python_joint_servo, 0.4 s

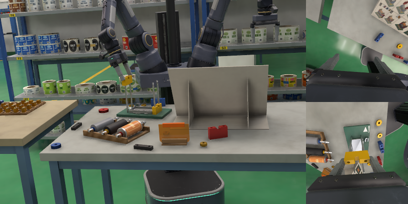R joints 39 7 6 123 8 40 81, 342 -321 197, 21 32 -92, -84 53 0, 75. L joints -6 12 -24 90 -15 73 -13, 425 374 325, 0 0 -100, 0 -100 0, 110. Torso joints 595. Base. Camera 2252 -457 565, -96 13 -26, 15 98 -8
right.servo_j([0.688, 0.115, 0.113, 2.141, 0.143, 0.707, 1.419])
right.gripper.move(0.075)
left.servo_j([-0.110, 0.218, -0.410, 1.571, -0.261, 1.278, -0.224])
left.gripper.move(0.110)
torso.move(0.595)
base.move(0.000, 0.000, 0.000)

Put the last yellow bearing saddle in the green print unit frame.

right.servo_j([0.799, 0.340, 0.165, 2.174, 0.143, 0.463, 1.325])
right.gripper.move(0.065)
left.servo_j([-0.109, 0.219, -0.411, 1.573, -0.261, 1.275, -0.224])
torso.move(0.596)
